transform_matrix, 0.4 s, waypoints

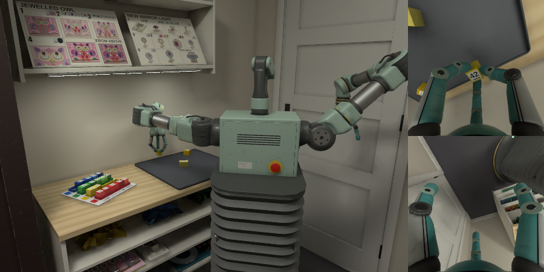R 348 -363 238, 0 0 -100, 0 100 0, 142, tips 0 -82 147, 71 41 147, -71 41 147. L 491 578 83, 0 0 -100, -76 64 0, 23, tips 0 17 144, 19 -8 146, -20 -9 146. Base. Camera -1050 -6 584, 95 19 -25, 20 -98 -1
right matrix: -1.000 -0.001 -0.003 0.348 -0.001 1.000 0.001 -0.363 0.003 0.001 -1.000 0.238; gripper: 0.142; thumb: 0.000 -0.082 0.147; index: 0.071 0.041 0.147; middle: -0.071 0.041 0.147
left matrix: -0.645 -0.764 0.003 0.491 -0.764 0.645 0.002 0.578 -0.004 -0.001 -1.000 0.083; gripper: 0.023; thumb: 0.000 0.017 0.144; index: 0.019 -0.008 0.146; middle: -0.020 -0.009 0.146
base: 0.000 0.000 0.000

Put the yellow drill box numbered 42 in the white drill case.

right matrix: -1.000 -0.001 -0.001 0.347 -0.001 1.000 0.002 -0.362 0.001 0.002 -1.000 0.238
left matrix: -0.999 0.045 0.000 0.354 0.045 0.999 -0.006 0.620 0.000 -0.006 -1.000 0.101; gripper: 0.010; thumb: 0.000 0.014 0.143; index: 0.009 -0.006 0.142; middle: -0.009 -0.006 0.142
base: 0.000 0.000 -0.001
